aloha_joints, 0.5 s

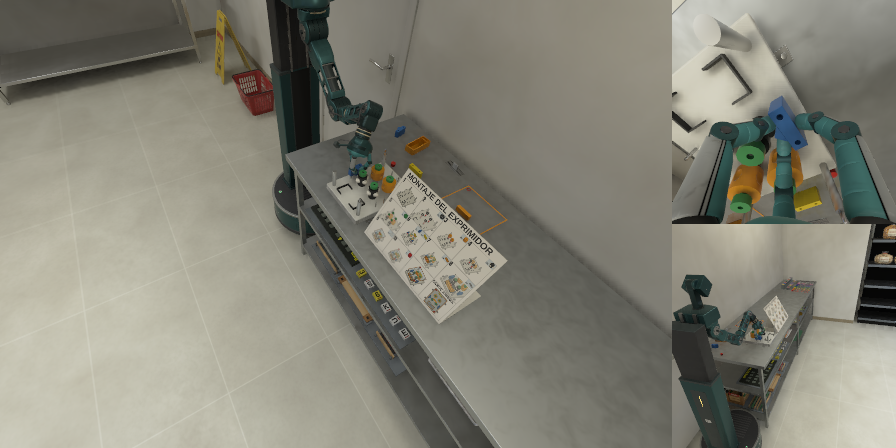R joints 5 42 84 -34 -101 -136, 592 -102 83, -2 1 -100, -45 89 1, 21, tips 0 -18 152, 20 12 152, -13 7 152. Torso joints 645. Base. Camera 1376 -753 1005, -50 36 -79, 54 84 3
[0.082, 0.732, 1.470, -0.592, -1.770, -2.370, 0.14, 0.000, -0.018, 0.152, 0.020, 0.012, 0.152, -0.013, 0.007, 0.152, 0.645, 0.000, 0.000, 0.000]

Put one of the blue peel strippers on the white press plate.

[0.082, 0.706, 1.444, -0.587, -1.727, -2.341, 0.04, 0.000, -0.016, 0.151, 0.014, 0.010, 0.150, -0.008, 0.006, 0.150, 0.645, 0.000, 0.000, 0.000]
